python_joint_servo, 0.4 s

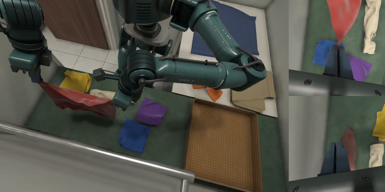R joints 101 21 -81 89 70 -103 122, 552 -96 1140, 44 -19 -88, -79 -55 -28, 2. L joints 93 51 -79 110 91 -79 -20, 482 156 1080, 27 -28 -92, -95 -21 -22, 2. Torso joints 419. Base. Camera 575 290 1530, -33 -13 -93, -48 88 5
right.servo_j([1.754, 0.372, -1.410, 1.557, 1.227, -1.795, 2.124])
right.gripper.move(0.002)
left.servo_j([1.625, 0.890, -1.386, 1.919, 1.586, -1.380, -0.351])
left.gripper.move(0.002)
torso.move(0.419)
base.move(0.000, 0.000, 0.000)

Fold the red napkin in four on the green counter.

right.servo_j([1.704, 0.386, -1.406, 1.523, 1.216, -1.793, 2.299])
right.gripper.move(0.000)
left.servo_j([1.701, 0.797, -1.416, 1.907, 1.514, -1.498, -0.231])
left.gripper.move(0.000)
